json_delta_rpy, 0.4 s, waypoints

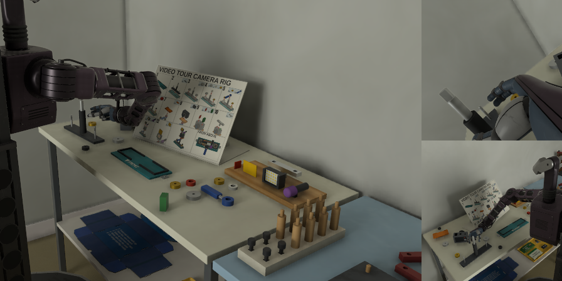R 450 182 93, -64 75 -18, 76 65 0, 51, tips 12 8 105, 20 71 105, 5 71 105, -8 34 55, -18 33 50. Base. Camera -692 -1243 636, 76 56 -34, 60 -80 3

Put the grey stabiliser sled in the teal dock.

{"arm": {"position": {"x": -20.0, "y": 23.3, "z": -5.3}, "rotation": {"roll": -0.1, "pitch": 0.0, "yaw": 0.0}, "thumb": {"thumb_x": 0.1, "thumb_y": -0.2, "thumb_z": 0.0}, "index": {"index_x": 0.0, "index_y": 0.2, "index_z": 0.0}, "middle": {"middle_x": -0.1, "middle_y": -0.4, "middle_z": 0.2}, "ring": {"ring_x": 0.0, "ring_y": 0.0, "ring_z": 0.1}, "little": {"little_x": 0.2, "little_y": 0.0, "little_z": 0.1}}}
